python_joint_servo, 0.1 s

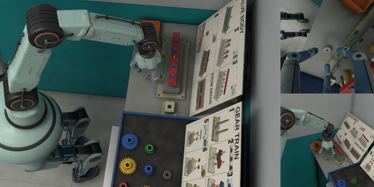R joints 10 12 104 2 54 19, 437 -76 57, 1 0 -100, 87 -50 1, 55, tips 0 -36 146, 31 18 146, -30 18 146. Torso joints 203. Base. Camera 170 -748 1458, 13 39 -91, 92 -40 -4
arm.servo_j([0.172, 0.208, 1.809, 0.038, 0.941, 0.329])
arm.gripper.move(0.055)
arm.move_thumb(0.000, -0.036, 0.146)
arm.move_index(0.031, 0.018, 0.146)
arm.move_middle(-0.030, 0.018, 0.146)
torso.move(0.203)
base.move(0.000, 0.000, 0.000)

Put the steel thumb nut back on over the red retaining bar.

arm.servo_j([0.168, 0.231, 1.831, 0.039, 0.897, 0.331])
arm.gripper.move(0.041)
arm.move_thumb(0.000, -0.031, 0.146)
arm.move_index(0.024, 0.014, 0.146)
arm.move_middle(-0.024, 0.014, 0.146)
